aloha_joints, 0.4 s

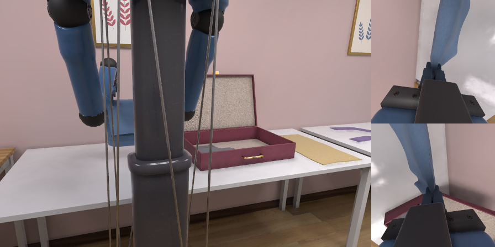R joints -17 15 114 -9 -99 -77, 581 -103 342, 52 -1 -86, 86 0 52, 8. L joints -16 16 113 -8 -99 -78, 583 103 342, 51 -1 -86, -86 1 -51, 12. Torso joints 817. Base. Camera -766 146 566, 92 -31 -25, -32 -95 2
[-0.280, 0.277, 1.977, -0.138, -1.732, -1.360, 0.12, -0.289, 0.270, 1.985, -0.156, -1.730, -1.342, 0.09, 0.817, 0.000, 0.000, 0.000]

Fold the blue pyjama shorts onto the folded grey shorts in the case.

[-0.274, 0.319, 1.984, -0.147, -1.711, -1.371, 0.06, -0.285, 0.314, 1.990, -0.171, -1.714, -1.356, 0.06, 0.817, 0.000, 0.000, 0.000]
